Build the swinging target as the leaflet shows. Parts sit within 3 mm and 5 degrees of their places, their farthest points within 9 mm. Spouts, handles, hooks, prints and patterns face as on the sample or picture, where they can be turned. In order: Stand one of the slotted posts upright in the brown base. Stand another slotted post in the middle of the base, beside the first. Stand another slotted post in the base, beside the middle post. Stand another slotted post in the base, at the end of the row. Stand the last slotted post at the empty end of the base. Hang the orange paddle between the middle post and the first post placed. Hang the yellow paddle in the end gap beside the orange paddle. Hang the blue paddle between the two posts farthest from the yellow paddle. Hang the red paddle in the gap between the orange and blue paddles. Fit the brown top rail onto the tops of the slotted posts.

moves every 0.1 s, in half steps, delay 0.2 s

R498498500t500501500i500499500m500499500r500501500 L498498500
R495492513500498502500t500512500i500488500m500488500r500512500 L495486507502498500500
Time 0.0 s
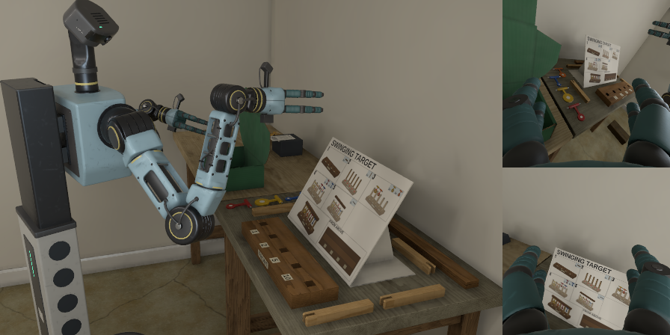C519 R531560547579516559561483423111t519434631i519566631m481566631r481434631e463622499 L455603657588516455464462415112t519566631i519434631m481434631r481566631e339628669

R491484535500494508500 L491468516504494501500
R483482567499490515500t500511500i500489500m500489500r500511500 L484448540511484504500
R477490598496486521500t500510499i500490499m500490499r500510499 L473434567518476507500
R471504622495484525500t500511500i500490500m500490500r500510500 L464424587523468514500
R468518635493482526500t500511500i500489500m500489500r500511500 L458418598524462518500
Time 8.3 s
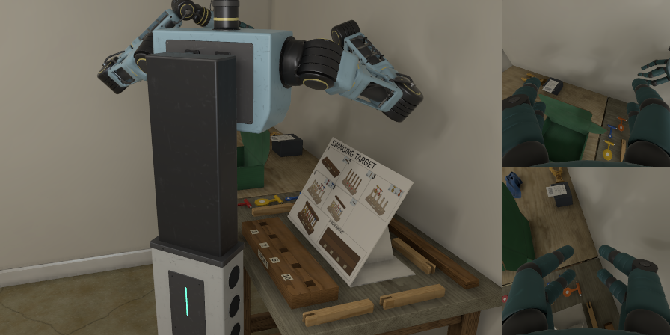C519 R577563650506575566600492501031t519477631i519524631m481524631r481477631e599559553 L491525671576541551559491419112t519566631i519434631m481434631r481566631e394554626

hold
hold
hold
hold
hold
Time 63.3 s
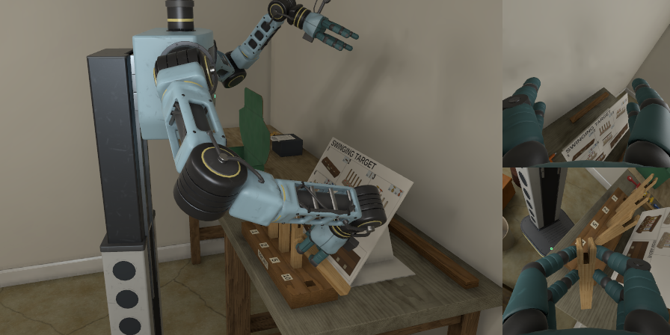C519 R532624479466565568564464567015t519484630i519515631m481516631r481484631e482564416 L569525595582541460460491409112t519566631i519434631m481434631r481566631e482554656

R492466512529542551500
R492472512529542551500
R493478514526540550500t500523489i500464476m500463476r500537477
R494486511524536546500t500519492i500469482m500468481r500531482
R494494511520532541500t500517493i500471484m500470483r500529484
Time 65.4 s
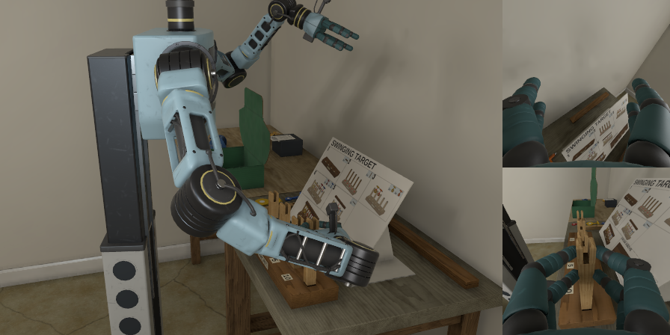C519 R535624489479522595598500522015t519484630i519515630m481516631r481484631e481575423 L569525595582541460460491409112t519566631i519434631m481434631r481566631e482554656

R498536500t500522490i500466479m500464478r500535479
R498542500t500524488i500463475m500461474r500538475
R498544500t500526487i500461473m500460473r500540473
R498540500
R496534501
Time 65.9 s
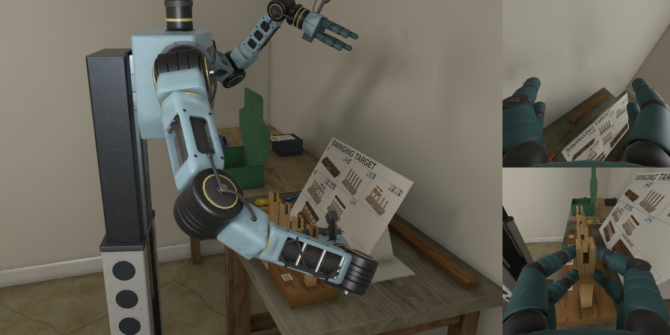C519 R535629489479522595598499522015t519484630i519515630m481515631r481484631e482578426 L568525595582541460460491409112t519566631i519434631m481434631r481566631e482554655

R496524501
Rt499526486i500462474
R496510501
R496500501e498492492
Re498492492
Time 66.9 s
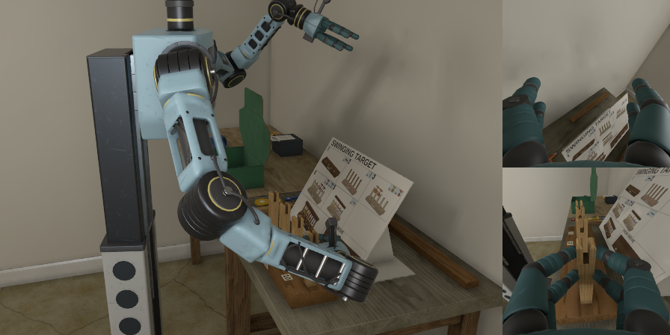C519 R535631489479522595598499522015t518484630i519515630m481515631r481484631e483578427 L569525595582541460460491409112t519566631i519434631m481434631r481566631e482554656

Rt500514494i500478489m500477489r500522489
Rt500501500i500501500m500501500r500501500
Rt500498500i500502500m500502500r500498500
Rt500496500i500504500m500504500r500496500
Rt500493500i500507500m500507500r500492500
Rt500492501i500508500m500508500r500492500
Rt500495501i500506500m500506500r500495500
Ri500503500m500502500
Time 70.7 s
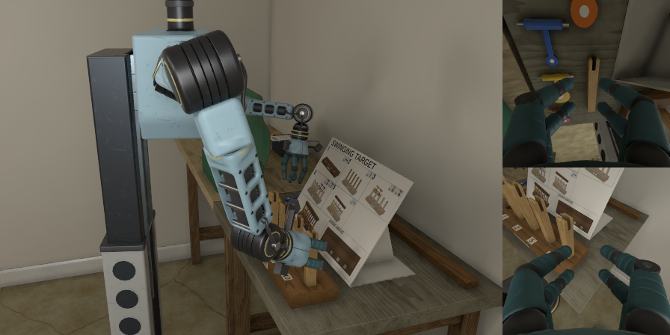C519 R527624465548554569585491448035t519474631i519526631m481525631r481475631e484521410 L535643623482597482530488405031t519524631i519477631m481477631r481523631e471578644

hold
hold
L498498500
L497508496
L496526489
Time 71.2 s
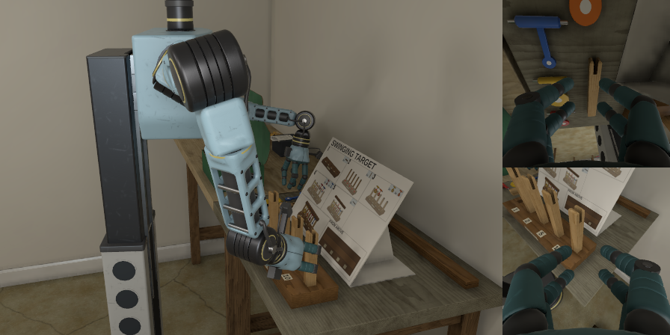C519 R525625465546555570587491451035t519474631i519526631m481525631r481475631e484521410 L536645623481597484530490405031t519524631i519477631m481477631r481523631e471579644

L494546479
L493556475
L493558475
L494554481
L495548485500500498500
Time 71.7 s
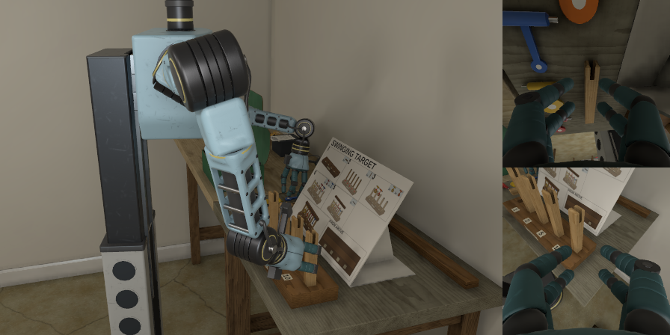C519 R525625465546555570587491451035t519474631i519526631m481525631r481475631e484521410 L535654619481597484530490405031t519524631i519477631m481477631r481523631e472582641

L496542489
L494534491
hold
hold
hold
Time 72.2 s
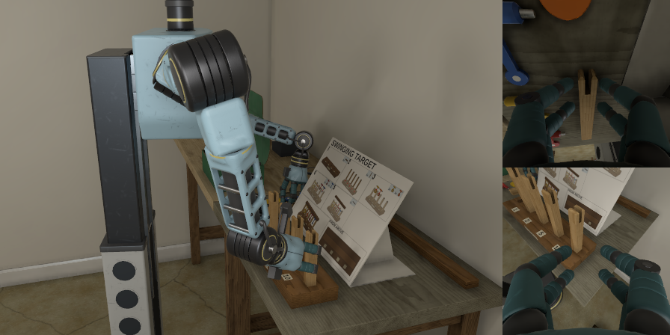C519 R525625465546555570587491451035t519474631i519526631m481525631r481475631e484521410 L534662617482597484531490405031t519524631i519477631m481477631r481523631e473584638

Lt500495500i500504500m500505500r500495500
hold
Lt500495500m500505500r500495500
Lt500495500m500505500r500495500
Lt500495500i500504501m500505500r500495500
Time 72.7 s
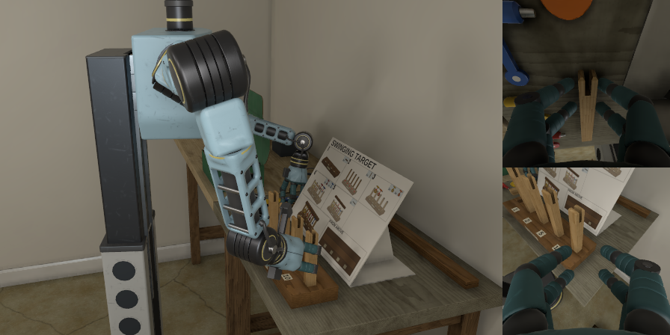C519 R525625465546555570587491451035t519474631i519526631m481525631r481475631e484521410 L534662617482597484531490405025t519519631i519478631m481481631r481520631e473584638

Lt500495500i500499501m500503500r500497500
Lt500496499i500505499m500507498r500494498
Lt500486494i500522492m500524489r500477490
Lt500477487i500536481m500538477r500464478
Lt500474484i500540476m500542471r500460472
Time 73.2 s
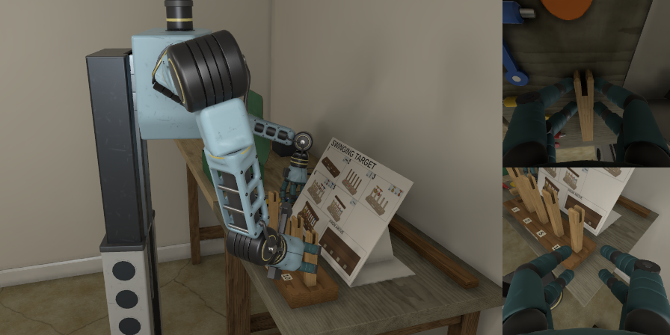C519 R525625465546555570587491451035t519474631i519526631m481525631r481475631e484521410 L534662617482597484531490405018t519514631i519480630m481483631r481516631e473584638

Lt500475485
Lt500476486r500462474
Lm500541472
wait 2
L498476498
L494450499
L471428498495492505500t500479488i500536479m500539474r500464477e469480529
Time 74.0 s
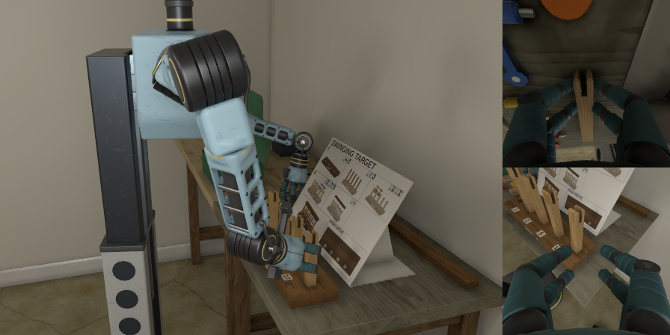C519 R525625465546555570587491451035t519474631i519526631m481525631r481475631e484521410 L534662617482597484530490405015t519512630i519481630m481483631r481515630e473584638

L440420496488484511500t500483491i500531484m500534480r500470483e448474537
L405422486482472520500t500480489i500534481m500537476r500466479e429468541
L380424481479462529500t500477488i500537478m500540473r500463476e418460541
L368430473479454539500t500476487i500539476m500542471r500462474
L367434469481450547500
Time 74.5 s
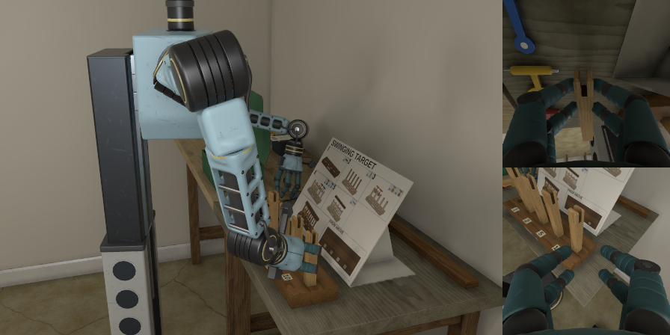C519 R525625465546555570587491451035t519474631i519526631m481525631r481475631e484521410 L524648615478595476540486410015t519513629i519481630m481483631r481515630e461578645

L379440465482450555500
L391446465485450558500
L407452463487450560500e457488500
L419456463490450561500e462496495
L432458465492452563500e473498495
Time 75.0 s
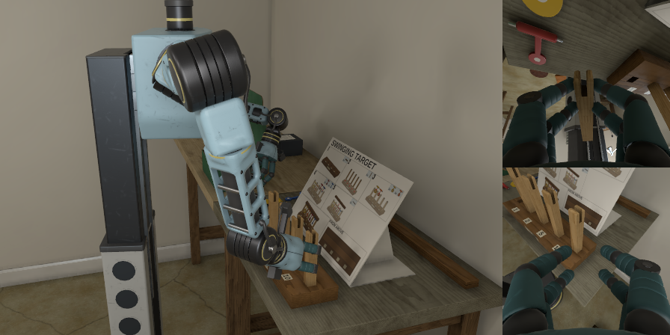C519 R525625465546555570587491451035t519474631i519526631m481525631r481475631e484521410 L500636608462581455572495431015t519513630i519481630m481483631r481515630e448571650

L442460465496454564500e487484509
L453462467496456564500e496484509
L461464467499458566500
L471466467499458566500
L475468468501460565500
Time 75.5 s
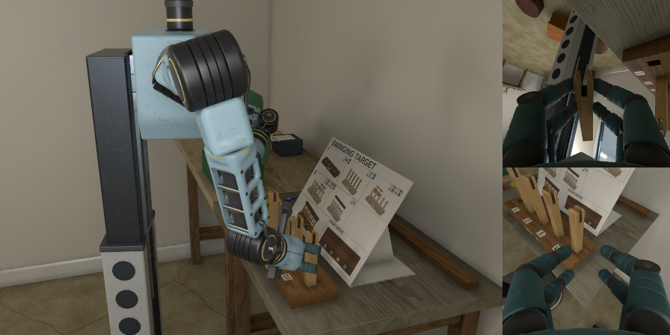C519 R525625465546555570587491451035t519474631i519526631m481525631r481475631e484521411 L487627600450559437586527457015t519513630i519481630m481483631r481515630e444569650

L483470467501462565500
L487470468503462567500
L494472469503462567500
L498472472503464567500
L503474473505464566500
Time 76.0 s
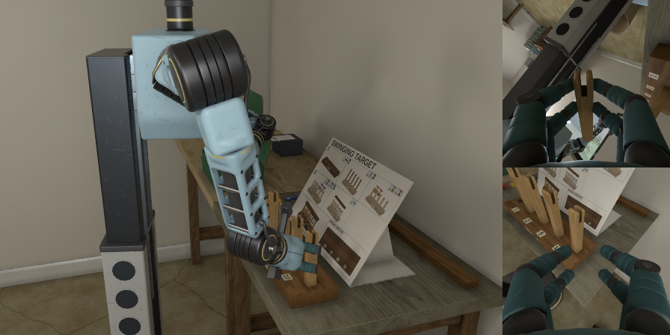C519 R525625465546555570587491451035t519474631i519526631m481525631r481475631e484521410 L483620593448536423573566481015t519513630i519481630m481483631r481515630e443570649

L507476472505466568500
L511478473505466568500
L513480475505466568500e490506492
L518482476505466568500t500477488m500542470
L518484476505468568500
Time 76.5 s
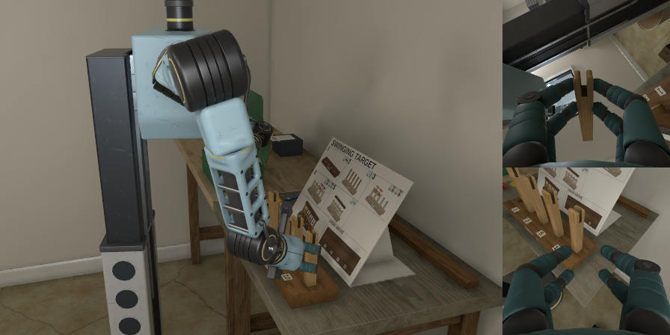C519 R525625465546555570587491451035t519474631i519526631m481525631r481475631e484521410 L485615587456516411537593499015t519512630i519481630m481483631r481515630e442571649

L520488478505468568500
L522490479507468568500
L525492481508468570500
L527492480508470570500
L527494482508470570500
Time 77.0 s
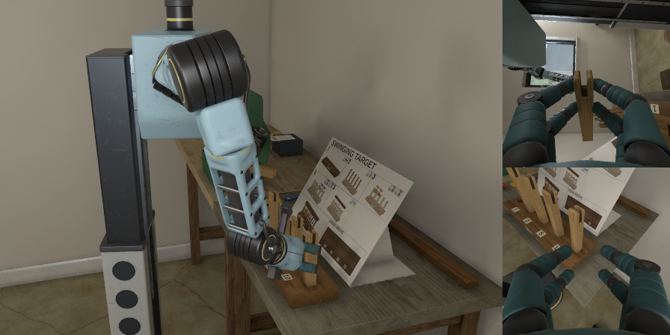C519 R525625465546555570587491451035t519474631i519526631m481525631r481475631e484521410 L490612582473503404489599507015t519513630i519481630m481483631r481515630e440570648

L527498482508470570500
L527502484508470570500e489486504
L526504485508472570500
L526504487508472570500
L524506487508472570500
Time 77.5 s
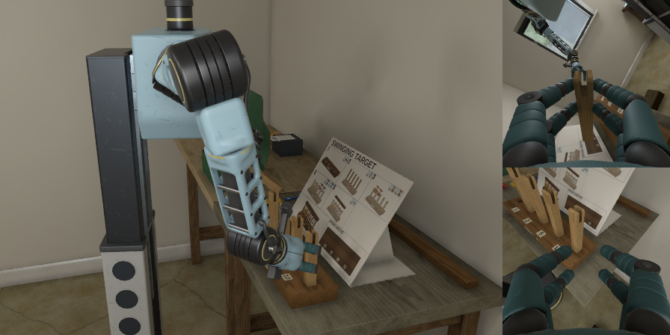C519 R525625465546555570587491451035t519474631i519526631m481525631r481475631e484521410 L496611578493501400442581505015t519513630i519481630m481483631r481515630e439567650

L522508489510472569500
L518510490510472569500
L515512491510474569500
L513514491510474569500
L507514495509478564500e512468518
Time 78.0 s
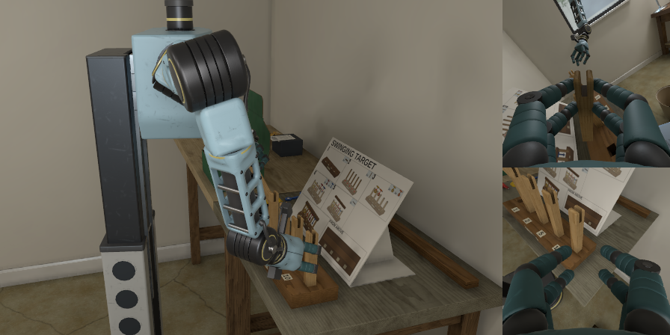C519 R525625465546555570587491451035t519474631i519526631m481525631r481475631e484521410 L501613576511509401410543494015t519513630i519481630m481483631r481515630e440561653

L503516495509480555500
L500518498507484544500
L496518499506488531500
L496514501504494518500
hold
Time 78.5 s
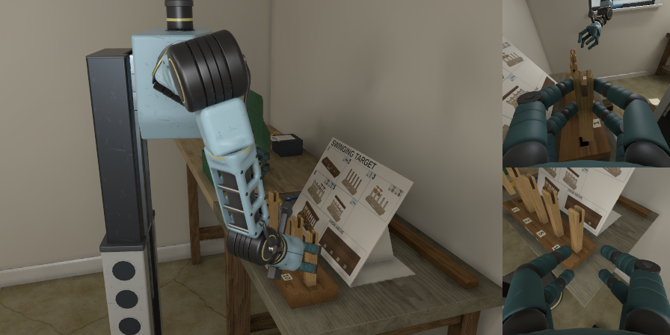C519 R525625465546555570587491451035t519474631i519526631m481525631r481475631e484521410 L503616574519520404402505482015t519513630i519481630m481483631r481515630e442555656

Lt500478489i500539475m500542469r500462475
hold
hold
hold
hold
hold
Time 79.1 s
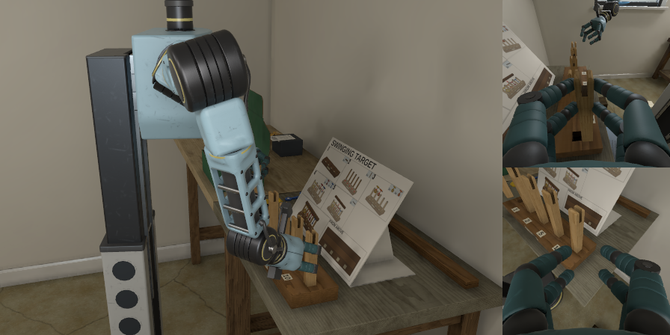C519 R525625465546555570587491451035t519474631i519526631m481525631r481475631e484521410 L503618575520523405402500480015t519513630i519481630m481484631r481515630e443555657

hold
L516508497501496496500
L529518492501492494500
L533526491503490493500
L525528493
L513526495502496498500
L504522497
L500520500t500480491i500536478m500540473r500465478
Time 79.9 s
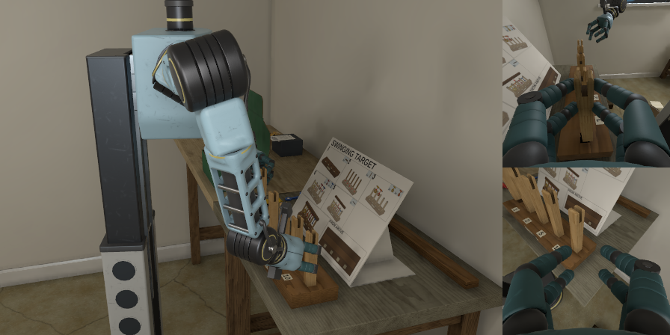C519 R525625465546555570587491451035t519474631i519526631m481525631r481475631e484521410 L508622573524523406403503476015t519513630i519481630m481484631r481515630e442562654

L498522500t500486494i500529485m500533480r500472485
L498528500t500484493i500531483m500535478r500470483
R498500500 L498536500t500481491i500534480m500538474r500466480
L498542500t500478490i500537477m500541471r500463477
L500544502t500477489i500539475m500542469r500462475
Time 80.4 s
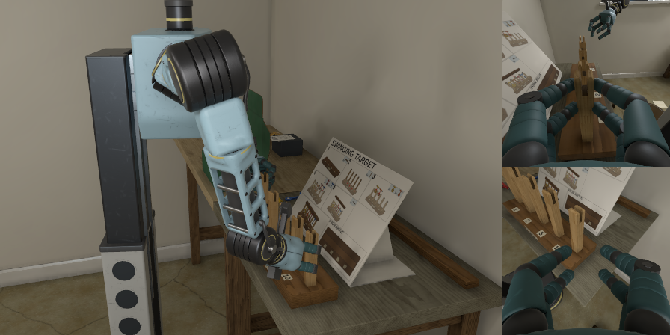C519 R524625465546555570587491451035t519474631i519526631m481525631r481475631e484521410 L508626573525522406403504475016t519513630i519482630m481484631r481515630e442565652

L498542502
L498536500i500538475
L498528500
L498520500t499475485i500537477m500540473r500461474
L498510500
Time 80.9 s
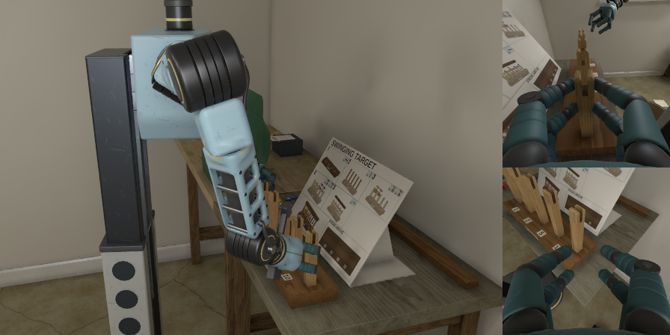C519 R524625465546555570587491451035t519474631i519526631m481525631r481475631e484522410 L508631573525522406403504475015t519513630i519482630m481484631r481515630e443570649

L498500502
L500498502
hold
L498500500500500500500
L498500500
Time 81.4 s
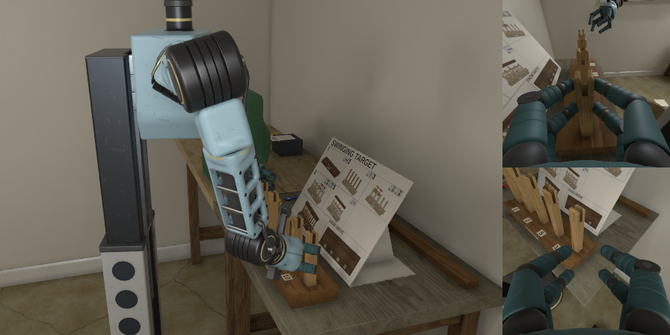C519 R524625465546555570587491451035t519474631i519526631m481525631r481475631e484522410 L508631573525523406403504475015t518513630i519482630m481484631r481515630e443569650

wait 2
Lt500487494i500521491m500523490r500478490
Lt501500500i500499500m500499500r500499500
Lt500502500i500498500m500498500r500502500
Lt500504500i500496500m500496500r500504500
Lt499509500i500493500m500493499r500509499
Lt500511501i500491501m500492500r500510500
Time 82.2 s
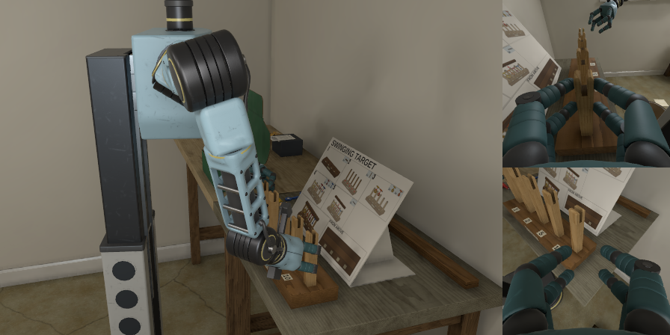C519 R524625465546555570587491451035t519474631i519526631m481525631r481475631e484521410 L508631573525523406403504475021t519516630i519478630m481480631r481518631e443569650

Lt500508501i500495501m500495500r500507500
Li500500501
L495498513i500502500
L490492533
L490492551502496500500t500496500i500505500m500505500r500496500e486472513
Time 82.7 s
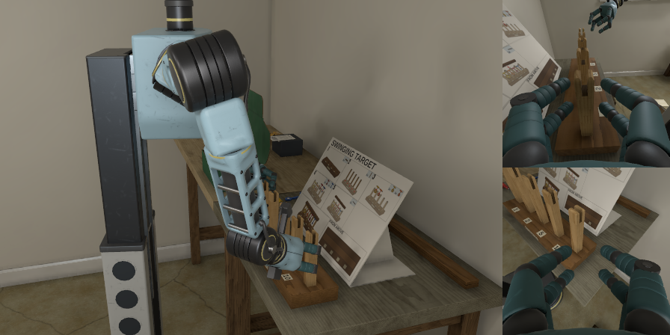C519 R524625465546555570587491451035t519474631i519526631m481525631r481475631e484521410 L508631573525523406403504475036t518526631i519473631m481474631r481526631e443568650

L498494562504490497500i500505500e482472510
L515506564509478496500t500496500i500505500
L536518566515466495500i500505499m500505499r500496500
L553530569522454496500t500492498i500513496m500513496r500488497
L566536575527444495500t500498499i500504499m500504499r500497499
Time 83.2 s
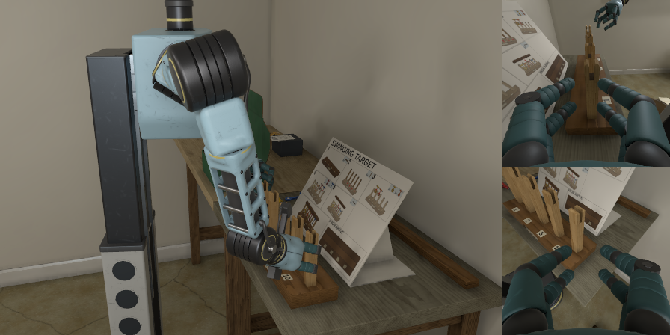C519 R524625465546555570587491451035t519474631i519526631m481525631r481475631e484521410 L510631585535526410406507466027t518521631i519479631m481479631r481522631e439563652

L571538582534440495500t500501501i500498501m500497501r500501501
L574538587538438496500i500494502r500505502
L574534593541438500500
L572530596543440502500t500501500
L571524598546442505500
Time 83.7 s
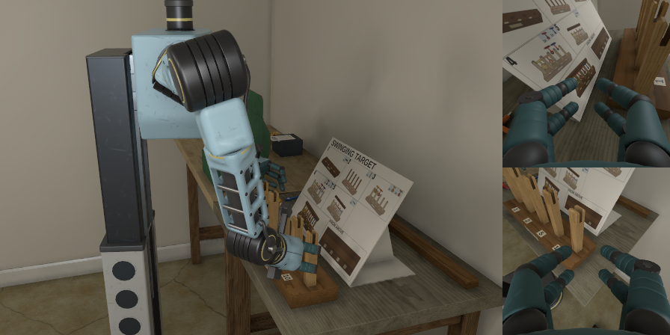C519 R524625465546555570587491451035t519474631i519526631m481525631r481475631e484521410 L525639602566542438426521436024t518521631i519480631m481480631r481520631e433565648

L571520602549446509500
L571512602551450512500
L573506602555454518500
L574496597556462526500
L576486595556470534500
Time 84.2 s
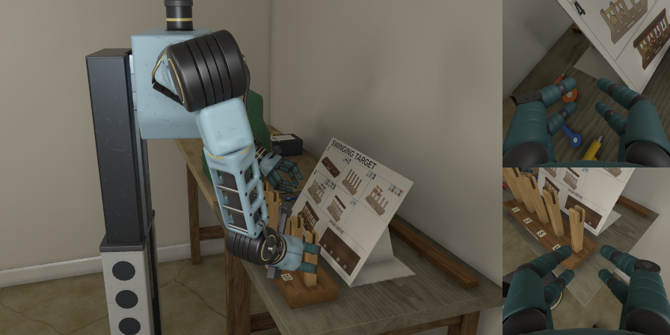C519 R524625465546555570587491451035t519474631i519526631m481525631r481475631e484521410 L540643623578560481450541423025t518521631i519480631m481479631r481521631e440564652

L575478589556482544500
L574472575549494553500
L571468549538508560500
L568464523525520562500
L565464499513530563500
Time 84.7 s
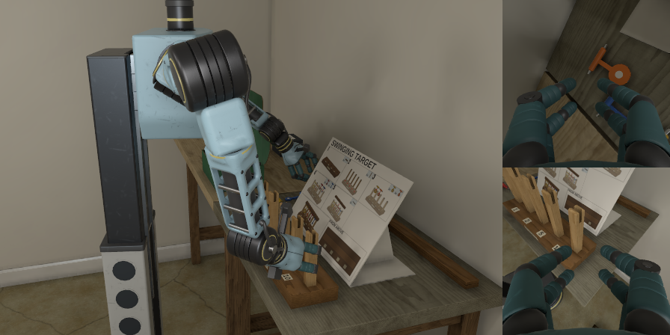C519 R525625465546555570587491451035t519474631i519526631m481525631r481475631e484521410 L556640640558580516445552435026t518521631i519480631m481479631r481521631e462559657

L562468484504538562500
L558476474496542560500
L555486467491544557500
L546504462488542551500
L537528462487538545500
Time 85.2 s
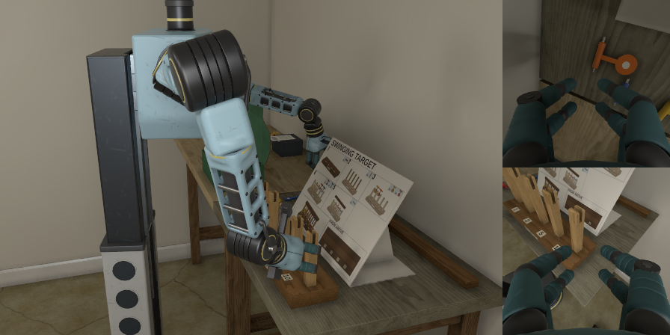C519 R525625465546555570586491451035t519474631i519526631m481525631r481475631e484521410 L568636639522597510415524454026t518521631i519480631m481479631r481521631e482566650

L526546468486528533500
L514554479492518522500
L504546489
L499530496498504502500
hold
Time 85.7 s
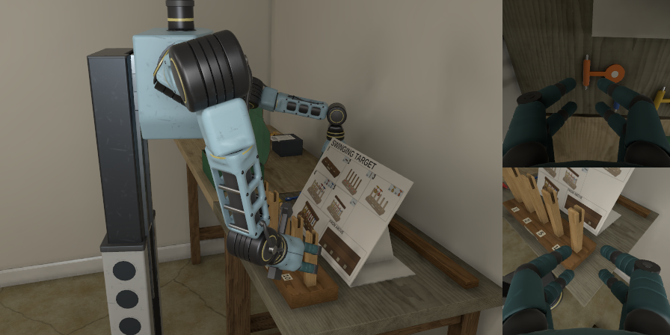C519 R525625465546555570587491451035t519474631i519526631m481525631r481475631e484521410 L573644633500600500405500470026t518521631i519480631m481479631r481521631e498570637

hold
L498500502500500500500
hold
hold
hold
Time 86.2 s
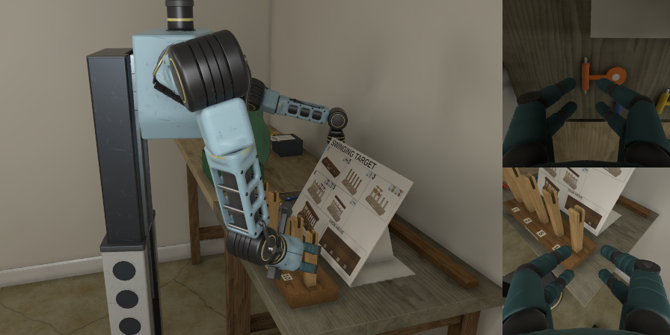C519 R524625465546555570587491451035t519474631i519526631m481525631r481475631e484521410 L573646633500600500404500471026t518521631i519480631m481479631r481521631e499571636

L498520500
L498542500
L498560500
L500564500
L500558500
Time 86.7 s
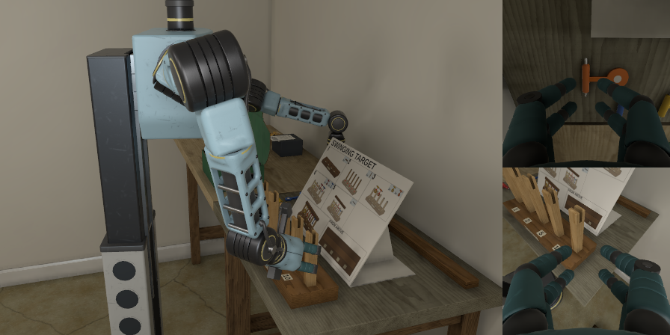C519 R524625465546555570587491451035t519474631i519526631m481525631r481475631e484521410 L573651633500600500404500471026t518521631i519480631m481479631r481521631e500572633

L498550498
L498544500
L496538501
L498526500
hold
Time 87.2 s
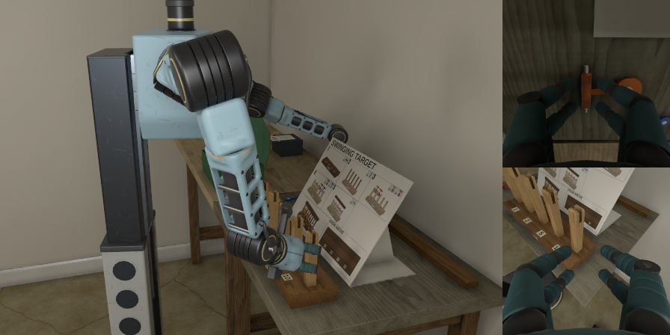C519 R524625465546555570587491451035t519474631i519526631m481525631r481475631e484521410 L573662633500600500404499471026t518521631i519480631m481479631r481521631e504575626

hold
Li500499500
hold
Lt500495500i500504500m500505500r500495500
hold
Lt500495500r500495500
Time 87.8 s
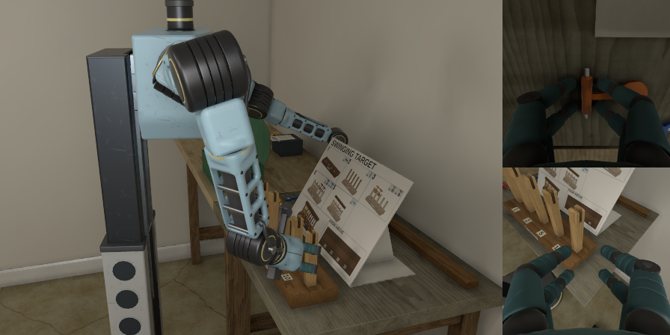C519 R524625465546555570587491451035t519474631i519526631m481525631r481475631e484521410 L573663633500600500404500471026t518521631i519479631m481480631r481521631e505575625

L496502501t500495500i500504500m500505500r500495500
Lt500495500i500504500m500505500r500495500
Lt500495500i500504500m500505500r500495500
Lt500495500i500504500m500505500r500494500
Lt500499500i500501500m500501500r500498500
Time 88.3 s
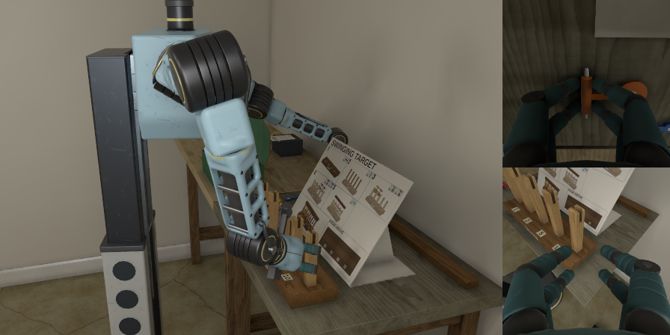C519 R524625465546555570587491451035t519474631i519526631m481525631r481475631e484521410 L573663633500600500404500471012t518514631i519485631m481486631r481515631e505575625

Lt500496498i500507497m500507497r500492497
Lt500492496i500514494m500513494r500486494
Lt500489495i500517492m500517492r500483492
Li500516493
hold
Lt500491496m500515493
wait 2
L498476500
L495452503500500498500
L482426512501500494500
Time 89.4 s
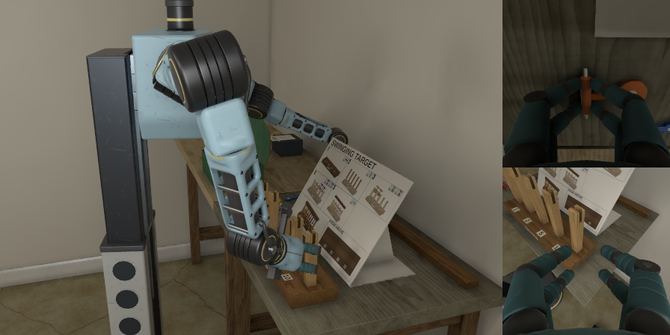C519 R525625465546555570587491451035t519474631i519526631m481525631r481475631e484521410 L573663633500600500404500471008t518511631i519487630m481488631r481512631e504575625

L460416524505500487500
L423422542513502475500e378466622
L390434552523506463500e347440632
L367446549531508453500
L356452537537508448500
